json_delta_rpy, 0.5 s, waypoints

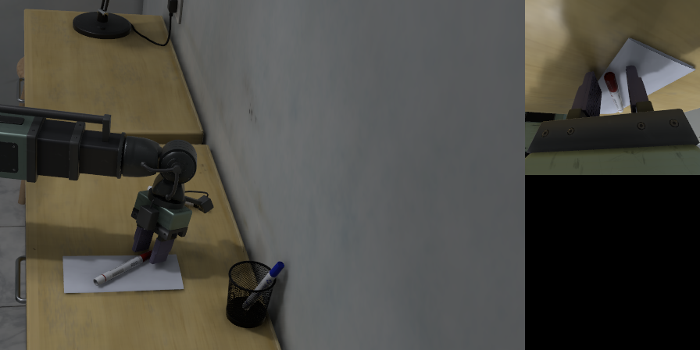R 501 -133 772, -22 -16 -96, 59 -81 0, 36. Camera 272 -1347 1725, 28 81 -52, 96 -24 15

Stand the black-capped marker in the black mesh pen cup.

{"arm": {"position": {"x": 0.0, "y": 0.0, "z": 32.0}, "rotation": {"roll": 0.0, "pitch": -0.3, "yaw": 0.0}}}
